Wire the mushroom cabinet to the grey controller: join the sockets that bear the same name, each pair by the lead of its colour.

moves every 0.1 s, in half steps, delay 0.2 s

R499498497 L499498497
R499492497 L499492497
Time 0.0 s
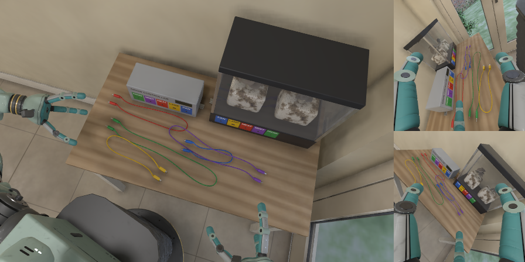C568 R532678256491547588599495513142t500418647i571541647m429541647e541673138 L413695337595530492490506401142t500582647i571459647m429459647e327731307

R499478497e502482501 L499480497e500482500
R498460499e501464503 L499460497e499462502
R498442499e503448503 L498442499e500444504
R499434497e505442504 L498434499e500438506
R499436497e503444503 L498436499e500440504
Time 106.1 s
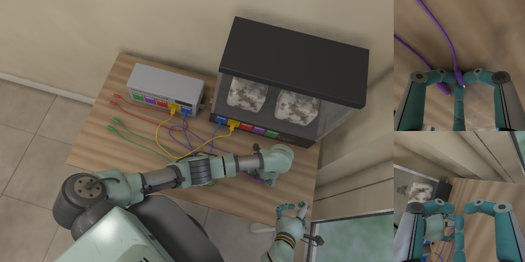C568 R594743276553547571472588463017t500482631i514508630m487508630e575721166 L573775312500600501551500586011t500515632i510493630m489492631e503714300

Rt500500501i501501502m497501502
Rt500499502 Li498504498m504505497
Ri501501502
hold
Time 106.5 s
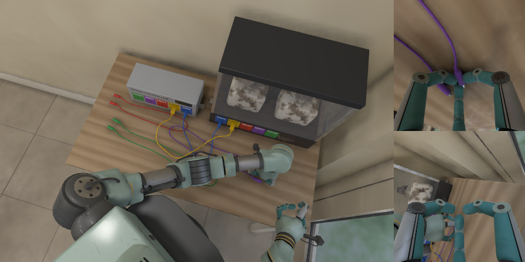C568 R594743276553547571472588463018t500483632i515509631m486508631e575721166 L573775312500600501551500586011t500515632i510493631m490493632e503714300

L496486499
L496466499m503506496
L494448500494492493500
L489436500487480484500
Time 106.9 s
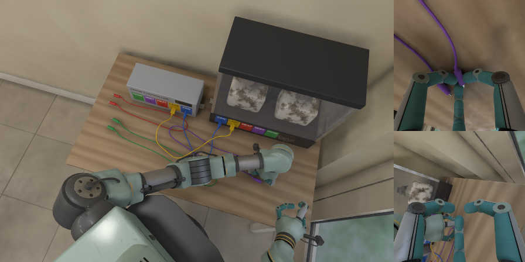C568 R594743276553547571472588463020t500482633i515509633m484509632e575721166 L573774312500600501551500586011t500515632i510493631m490493632e503714300

R489496502503500503500 L480440503475460471500t500494496i499504498
R469498508510500508500 L470450506464440461500
R441500516522498517500 L463462507454424453500t500493496i498505498m504507496
R411504526534496528500 L460468509444416451500t500492495i497506497m505507495
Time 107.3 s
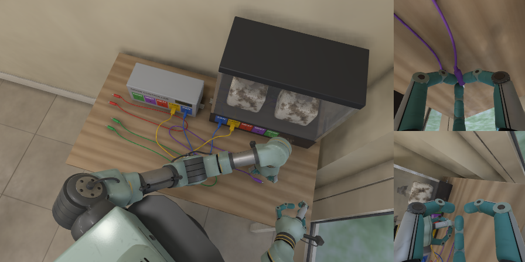C568 R592743277552546572469589465020t500482633i515509633m484509632e574722166 L571764312517598488530506595011t500515632i510493631m489493631e496721302

R392506532542496535500 L459470508433416451500i496507496m506508494
R385506534546496537500 L460470509423420454500t500491494e412572462
R387504534546496537500 L460472509416426458500t500492495m505508495e421562453
R389504533545494534500 L463472507410432460500e433552445
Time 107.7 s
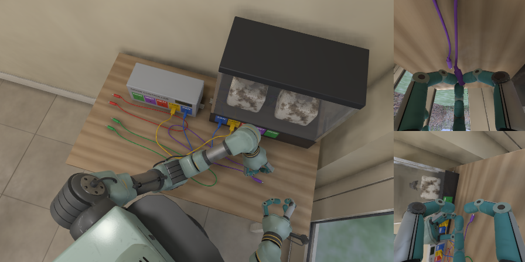C568 R575744282542537583453587485020t500482633i515509633m484509632e565730165 L565758313552580470490541591010t500515632i510494631m490494631e479735299

R393506535543494533500 L463474507406440465500e442542448
R399508537541496533500 L466474506403450468500e451532454
R412512542538496529500 L467478507406460471500e463524463
R428516550533496525500 L473480505416470475500e468518471
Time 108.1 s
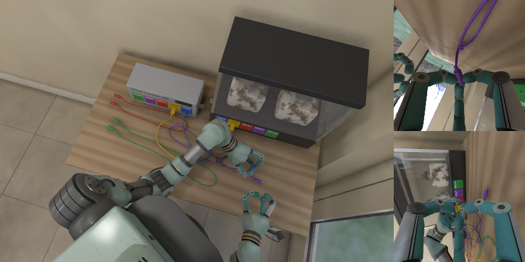C568 R559745288535524590439579502020t500482633i515509633m484509632e549740166 L561754313576551459477579557010t500515632i510494631m490494631e468743290

R452520553525498520500 L479484505433478479500i497506496m504508495e465514485
R481520551 L485488501450484485500e469512492
R502514539 L489492500469490491500
L494494500482494496500
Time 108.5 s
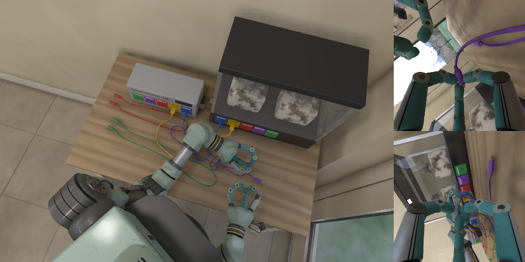C568 R550748296531514594429570513020t500482633i515509633m484509632e536746171 L558751314587523456482597515010t500515632i510494631m490494631e462746286

R505502508 Lt500491494i498506497
hold
hold
hold
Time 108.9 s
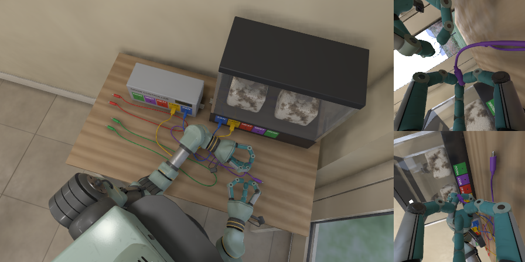C568 R551749299531514594429569514020t500482633i515509633m484509632e536747174 L557750314588517457484598507010t500515632i510494631m490494631e461746286

hold
hold
R499498497 L501498498
hold
L501498498i499507497m503508496
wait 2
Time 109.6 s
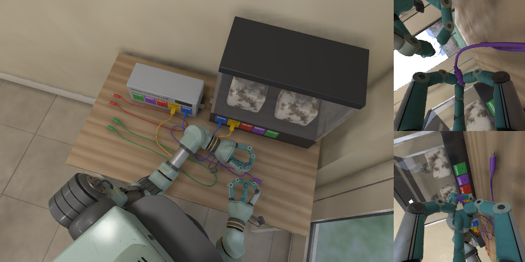C568 R551749299531514594429569513020t500482633i515509633m484509632e536747174 L557750314588518457484598507010t500515632i510494631m490494631e461746286

hold
Re523492502
Re542486503
Re557482507
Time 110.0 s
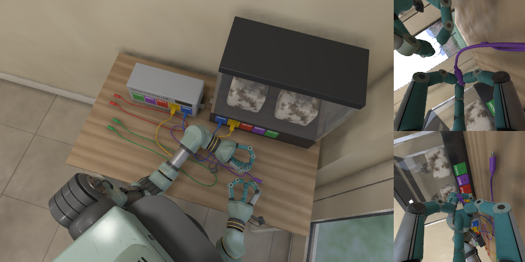C568 R551749299531514594429569513020t500482633i515509633m484509632e536746174 L558750314588518457484598507010t500515632i510494631m490494631e461746286

R501498503503498497500e548486508
R501502509510498495500e518496509
R502506518518496492500e487508512
R500510528522494491500e463516520
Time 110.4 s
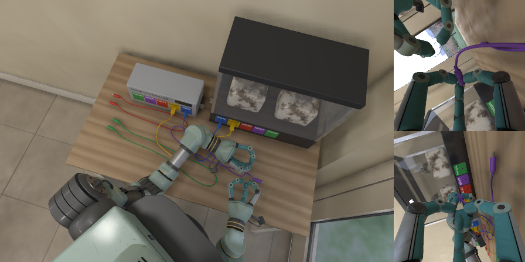C568 R552749300531510595430570515020t500482633i515509633m484509632e544744174 L558750314588518457484598507010t500515632i510494631m490494631e461746286

R500512534523494489500e452520527
R499514538516494491500
R500514540
R505508538
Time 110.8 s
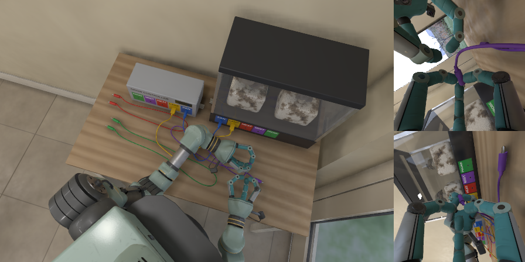C568 R552751305528498596433571521020t500482633i515509633m484509632e537747178 L558750314588518457484598507010t500515632i510494631m490494631e461746286

R507502533
R507498520
R503496510
hold
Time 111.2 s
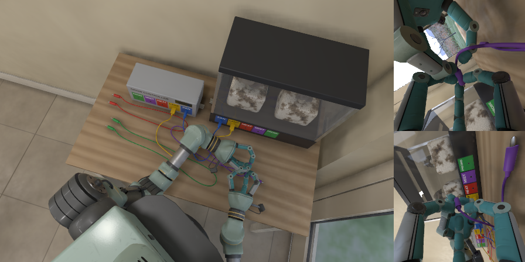C568 R553752311528497596434572521020t500482633i515509633m484509632e536748184 L558750314588518457484598507010t500515632i510494631m490494631e461746286

hold
hold
R500498500t500505500i496497500m504498501
hold
R502498501t500505500i495497500m504498500
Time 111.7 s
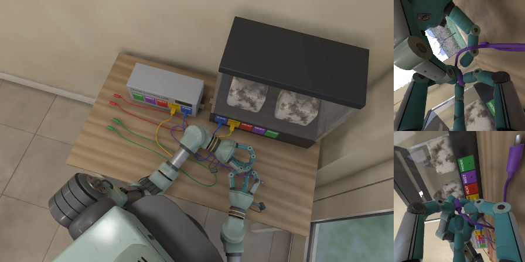C568 R553752311528497596434572521018t500483633i515509633m485508633e536748184 L558750314588518457484598507010t500515632i510494631m490494631e461746286

R500498500t500505500i495497500m505497500
Rt500502500i495497500m505497500
Rt500499500i495497500m505498500
Rt500503498i496498497m504498497
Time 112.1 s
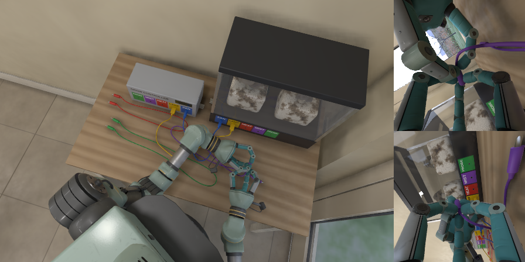C568 R554752311528497596434572521007t500488633i509505634m490505634e536748184 L557750315588518457484598507010t500516632i510494631m490494631e461746286

Rt500510494i489494490m511494490
Rt500515490i482490483m518490484
Rt500515490m518490483
Rt500515489i481489482m519489482
Rt500516488i480488481m520488481
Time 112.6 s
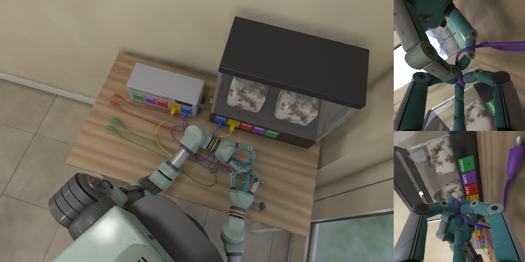C568 R554752311528497596434572521006t500489633i509506634m490506634e536748184 L557750314588518457484598507010t500516632i510494631m490494631e461746286

hold
Rt500515490i482489483m518489483
Rt500516488i480488480m520488481 Lt500490493i499506498
hold
Lt500495497i500503499m502504498
Lt500500501i500501500m501500500
Lt500502500i501499500m499499500
R498498499 Lt500502500i503498500m497499500
Lt500503499i504498500m496498500
Rt500513491i484490486m516490486 Lt500505500i507496501m493497500
